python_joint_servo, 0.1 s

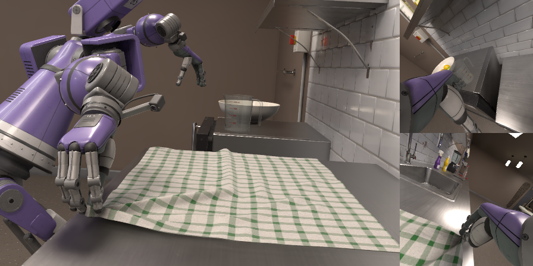R joints -46 43 103 38 34 -56 54, -305 -820 940, -11 -24 -96, -80 -56 23, 0, tips 14 47 122, 25 51 124, 4 56 125, -12 49 121. L joints 140 8 -82 101 73 -99 91, 476 -96 1073, 0 0 -100, -100 0 0, 96, tips 15 12 123, 21 -106 124, 4 -106 125, -13 -107 122. Torso joints 359. Camera -613 -1390 1144, 66 74 -15, 75 -66 6
right.servo_j([-0.805, 0.749, 1.803, 0.666, 0.592, -0.973, 0.948])
right.gripper.move(0.000)
right.move_thumb(0.014, 0.047, 0.122)
right.move_index(0.025, 0.051, 0.124)
right.move_middle(0.004, 0.056, 0.125)
right.move_ring(-0.012, 0.049, 0.121)
left.servo_j([2.450, 0.134, -1.431, 1.764, 1.281, -1.721, 1.588])
left.gripper.move(0.096)
left.move_thumb(0.015, 0.012, 0.123)
left.move_index(0.021, -0.106, 0.124)
left.move_middle(0.004, -0.106, 0.125)
left.move_ring(-0.013, -0.107, 0.122)
torso.move(0.359)

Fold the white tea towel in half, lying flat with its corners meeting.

right.servo_j([-0.777, 0.727, 1.746, 0.682, 0.503, -0.828, 0.981])
right.move_thumb(0.016, 0.054, 0.118)
right.move_index(0.021, 0.045, 0.122)
right.move_middle(0.004, 0.049, 0.123)
right.move_ring(-0.012, 0.048, 0.121)
